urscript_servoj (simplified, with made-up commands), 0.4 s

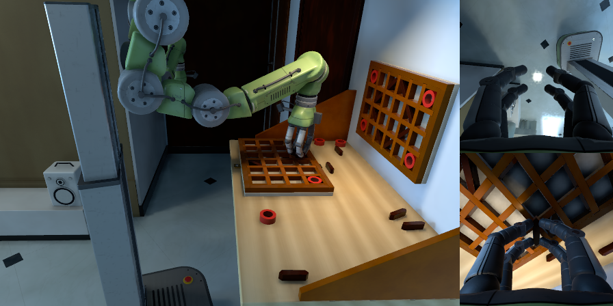R joints -1 -21 81 51 120 150 84, 476 -183 59, -3 3 -100, 81 59 -1, 7, tips 18 -11 146, 18 12 146, -18 11 146, -18 -12 146. L joints 67 -42 80 79 70 -159 83, 205 481 58, 1 0 -100, -18 -98 0, 30, tips 18 23 147, 18 -23 147, -18 -23 147, -18 23 147. Torso joints 848. Base. Camera 20 -927 445, 27 86 -43, 96 -29 1
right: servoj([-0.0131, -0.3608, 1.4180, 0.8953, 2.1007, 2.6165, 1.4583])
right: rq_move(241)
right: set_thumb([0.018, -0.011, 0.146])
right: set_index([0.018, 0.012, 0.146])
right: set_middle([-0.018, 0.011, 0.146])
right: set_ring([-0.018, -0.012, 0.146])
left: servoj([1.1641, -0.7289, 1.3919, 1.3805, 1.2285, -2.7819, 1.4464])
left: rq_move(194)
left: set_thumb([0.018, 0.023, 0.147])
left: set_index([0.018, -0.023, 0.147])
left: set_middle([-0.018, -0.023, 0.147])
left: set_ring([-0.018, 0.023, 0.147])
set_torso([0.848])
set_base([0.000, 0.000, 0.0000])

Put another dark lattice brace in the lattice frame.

right: servoj([-0.2126, -0.3527, 1.3935, 0.9216, 2.1129, 2.6093, 1.7661])
right: rq_move(255)
right: set_thumb([0.018, -0.003, 0.142])
right: set_index([0.018, -0.001, 0.141])
right: set_middle([-0.018, -0.001, 0.141])
right: set_ring([-0.018, 0.000, 0.140])
left: servoj([1.1648, -0.7320, 1.3978, 1.3782, 1.2313, -2.7844, 1.4484])
left: rq_move(195)
set_base([0.000, 0.000, -0.0002])
